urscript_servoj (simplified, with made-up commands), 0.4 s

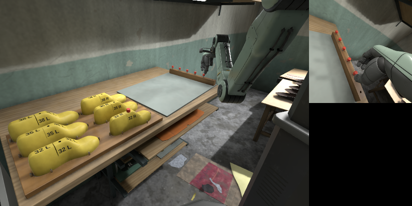R joints 23 23 102 1 -80 -2, 687 -229 100, 13 -5 -99, 93 -35 14, 28, tips 20 32 149, 31 79 150, 8 80 150, -13 49 80. Torso joints 662. Base. Camera -256 448 444, 83 -28 -48, -31 -95 2
servoj([0.3988, 0.4008, 1.7771, 0.0259, -1.3927, -0.0298])
rq_move(192)
set_thumb([0.020, 0.032, 0.149])
set_index([0.031, 0.079, 0.150])
set_middle([0.008, 0.080, 0.150])
set_ring([-0.013, 0.049, 0.080])
set_torso([0.662])
set_base([0.000, 0.000, 0.0000])

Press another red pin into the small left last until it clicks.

servoj([0.3981, 0.3734, 1.7371, 0.0257, -1.3248, -0.0309])
set_middle([0.008, 0.079, 0.150])
set_ring([-0.013, 0.049, 0.079])
set_base([0.000, 0.000, 0.0003])
